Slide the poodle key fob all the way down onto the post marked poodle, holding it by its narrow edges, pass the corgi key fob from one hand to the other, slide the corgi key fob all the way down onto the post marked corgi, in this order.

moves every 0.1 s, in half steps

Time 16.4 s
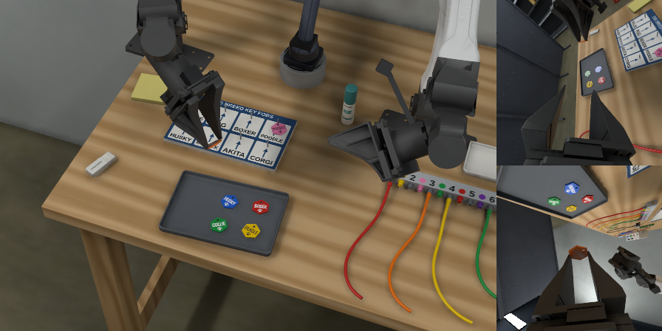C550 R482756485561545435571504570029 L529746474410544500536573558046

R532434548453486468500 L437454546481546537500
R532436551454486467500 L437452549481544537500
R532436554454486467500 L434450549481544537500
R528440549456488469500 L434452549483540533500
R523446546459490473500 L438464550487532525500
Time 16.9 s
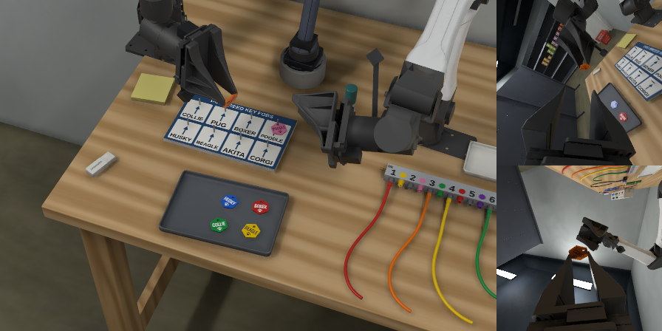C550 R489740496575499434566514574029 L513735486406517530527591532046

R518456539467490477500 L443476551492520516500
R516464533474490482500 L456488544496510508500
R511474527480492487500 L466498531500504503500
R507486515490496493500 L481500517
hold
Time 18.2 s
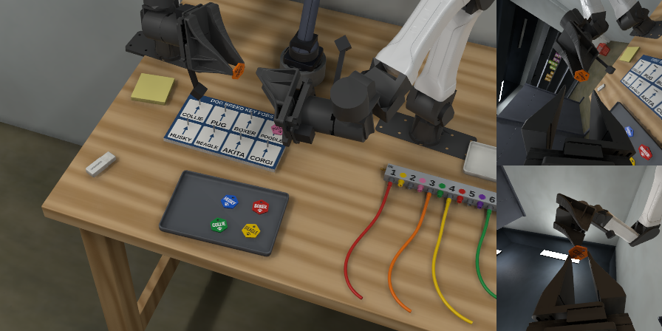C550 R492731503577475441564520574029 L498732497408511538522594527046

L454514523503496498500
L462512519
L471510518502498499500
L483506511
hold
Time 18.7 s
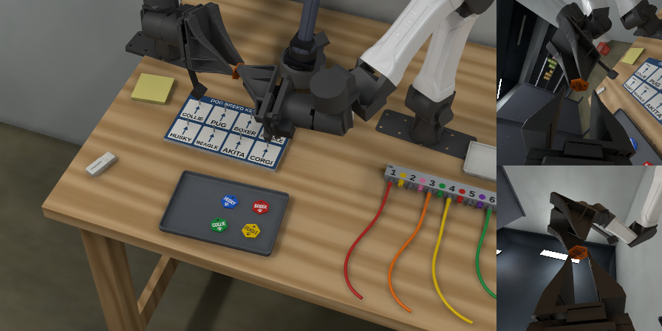C550 R492731503577475441564520574029 L491734501407512536522593528046

hold
hold
L498504501
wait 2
L494502505502500499500
L490502510
L492502509
hold
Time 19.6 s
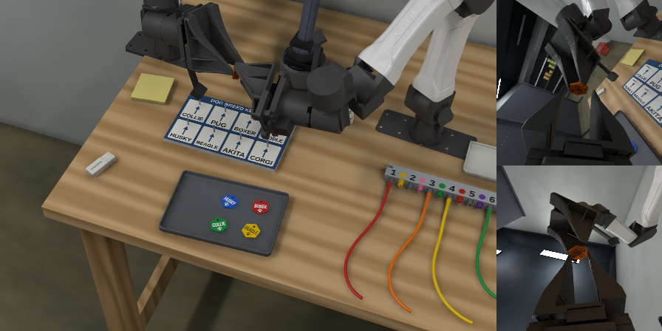C550 R492731503577475441564520574029 L490734502408512536523593528046

hold
hold
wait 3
L497502500502498499460
L497502500502498499460
L500502500500500500467
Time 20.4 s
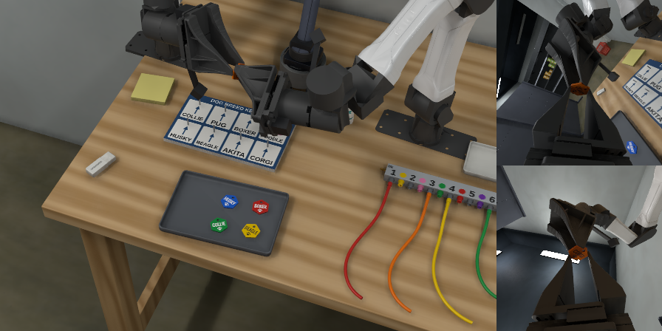C550 R492731503577475441564520574029 L489734502407512536523593529029

L500504500
hold
hold
R501502502500500500513
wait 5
R476502521502500499500 L511512494494502495500
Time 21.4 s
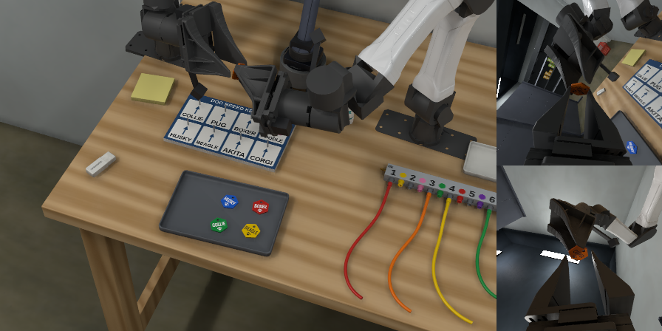C550 R492731503577475441564520574042 L489734502407512536523593529029

R452504539505502496500 L523524490484506489500
R436508542517510482500 L525534496471510479500
R436510529530520470500 L522540506459514473500
R438514518539526462500 L517544515452516471500
R442514510542528460500 L515550516450518468500
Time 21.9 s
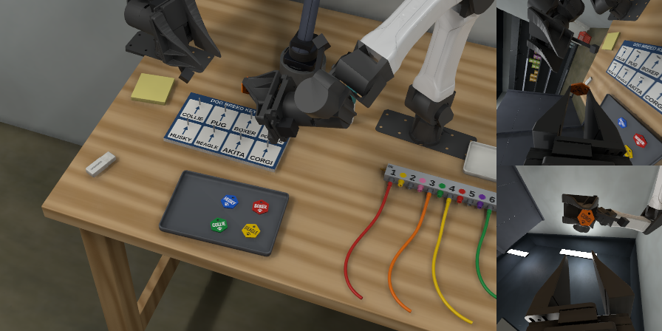C550 R478733510565475428574495568042 L495743503415538537542591502029

R447516503541528458500 L512556519450518468500
R452518499543528457500 L511558517450518465500
R452520499544528459500 L511558517450518465500
R453520498544528459500 L509556515452518467500
R453516498542528460500 L512554516450516468500
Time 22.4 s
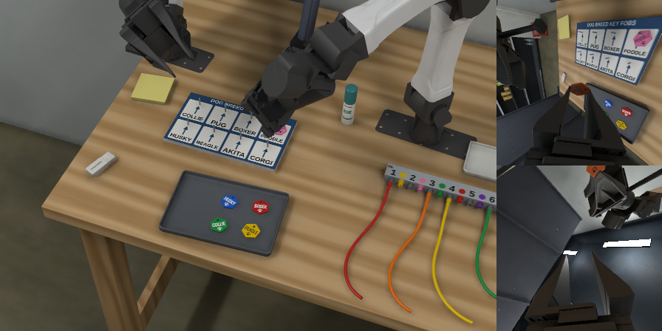C550 R466738510538488408576448538042 L498757507437574525562567459029

R456512499538526461500 L512552516449516466500
R462510499534524466500 L511552517449518466500
R467510500530520470500 L509552515450518465500
R476506501523516477500 L511554514452516467500
R483502501515512483500 L513554513456516469500
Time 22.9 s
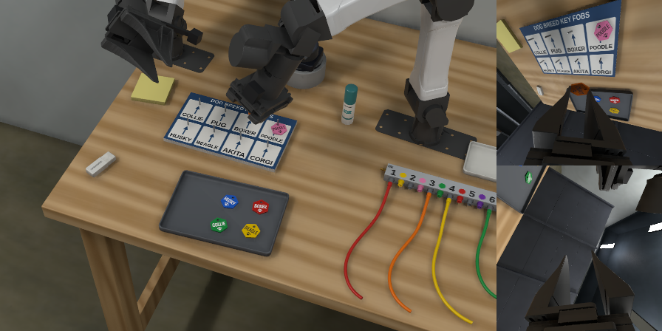C550 R457741510519507402562422506042 L500770511463593496567523430029

R490498500 L510556513462514474500
R496498501503502498500 L505554509470510480500
R497498500 L504550505483506488500
L505542504
L502528503
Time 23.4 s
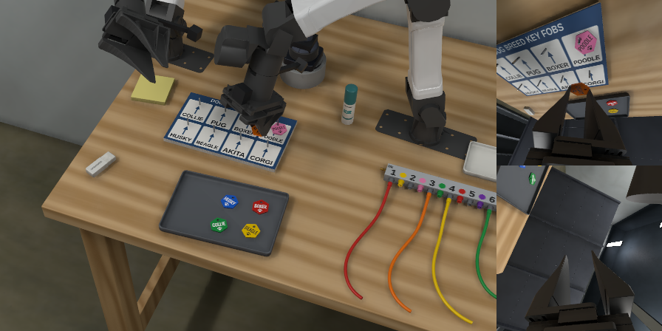C550 R456742510517510402560420502042 L502782513476595478563498423029

L500514500499500498500
L500506500
hold
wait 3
L507510500
L512516499497500500500
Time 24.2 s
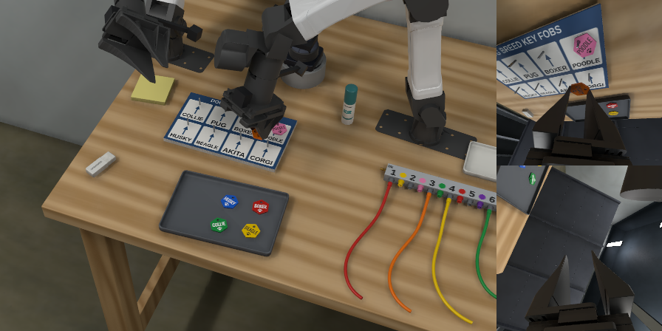C550 R456742510517510402560420502042 L502784513476595478563498423029

hold
hold
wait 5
L499502498500500500500
L499508496
L498512497500500500500
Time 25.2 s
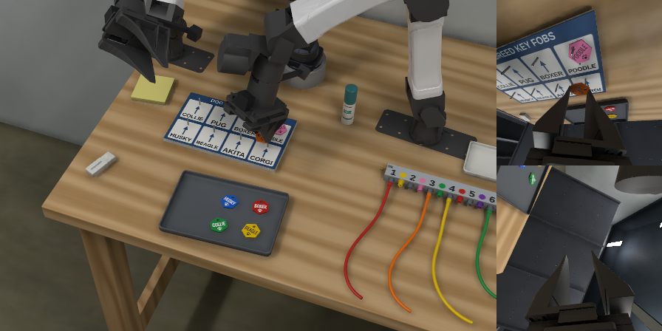C550 R456742510517510402560420502042 L504786512477595477563497423029

L500516497
hold
hold
hold
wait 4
L500514500
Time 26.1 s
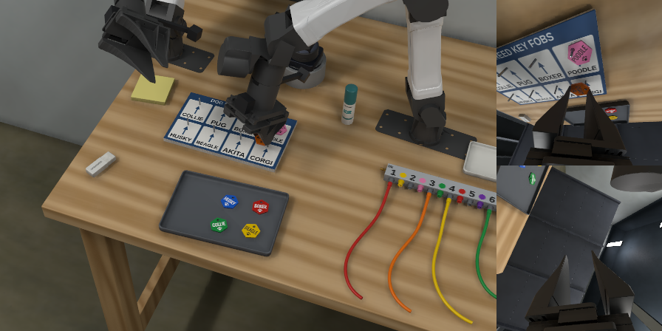C550 R456742510517510402560420502042 L503788512477595477563497423029

L500524500
L502526499
L503522500
hold
hold
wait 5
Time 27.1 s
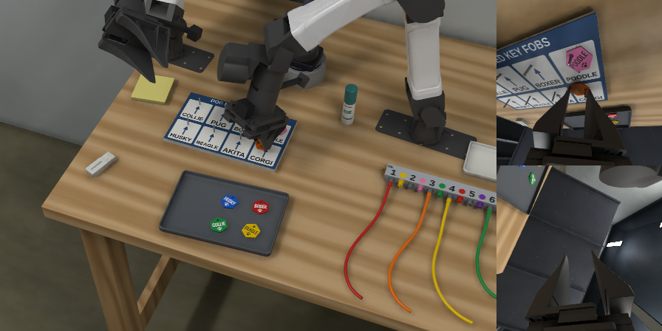C550 R456742510517510402560420502042 L503791512477595477563496423029

L502510499500500500513
hold
L501510502
hold
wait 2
L501484502
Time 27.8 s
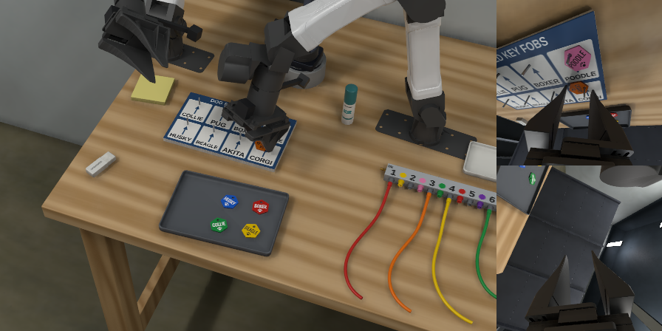C550 R456742510517510402560420502042 L503791512477595477563496423042

L505454504
L515424513
L527410525
L537416535
L541434537
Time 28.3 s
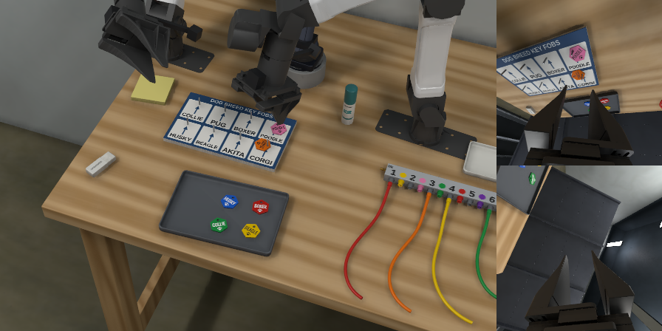C550 R456742510517510402560420502042 L509776516477595477563496422042

L536454530
L529468521
L516480511
hold
hold
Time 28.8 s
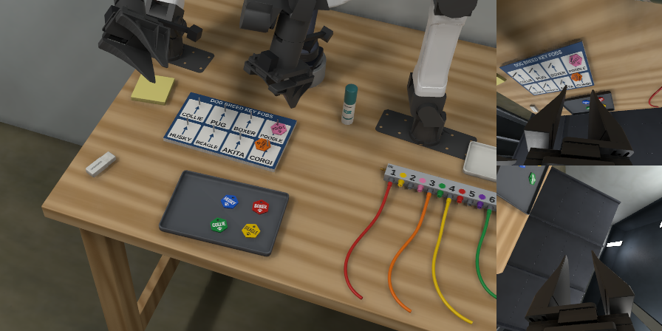C550 R456742510517510402560420502042 L515769521478595477563496423042

hold
hold
hold
hold
hold
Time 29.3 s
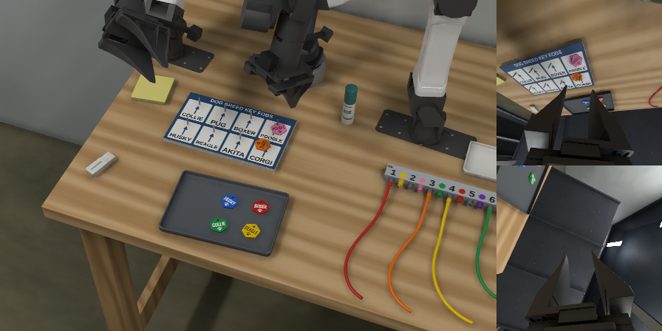C550 R456742510517510402560420502042 L515769521478595478563496423042

hold
hold
hold
hold
hold
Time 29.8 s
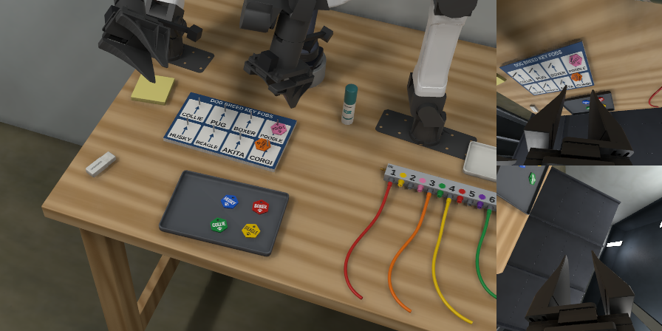C550 R456742510517510402560420502042 L515769521478595478563496423042

done
